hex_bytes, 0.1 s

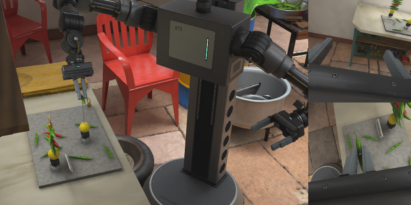R -251 813 1389, 22 77 -60, -94 0 -34, 11. L 390 842 1186, -89 30 -35, -36 5 93, 110. Camera 1040, 1 52 86, 100 -2 0

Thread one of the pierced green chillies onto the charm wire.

7C6800843800800800EC6800800800800800800000
